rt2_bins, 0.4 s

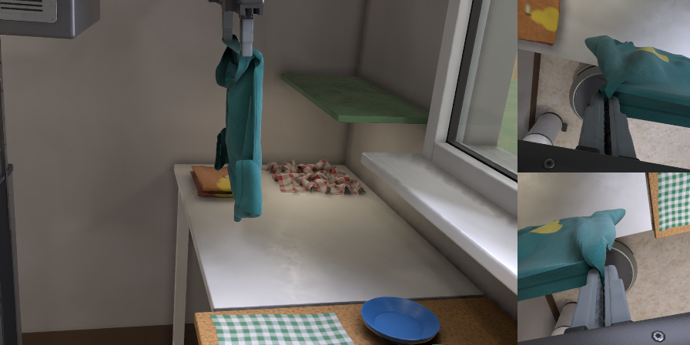R 451 -69 1226, 7 0 -100, 10 -99 0, 5. L 428 149 1228, 6 1 -100, 10 -100 0, 3. Base. Camera 316 -1285 1386, 14 94 -32, 99 -12 8

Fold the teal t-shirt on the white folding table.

0 83 123 121 127 137 128 249 83 123 122 127 135 128 247 128 128 128
